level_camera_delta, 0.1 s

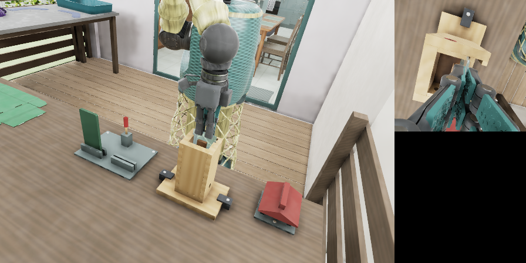R 68 375 561, 1 100 1, 42 -1 91, 2. Camera 1413, 7 56 82, 99 -12 0

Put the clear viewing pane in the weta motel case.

R500514500500500500498
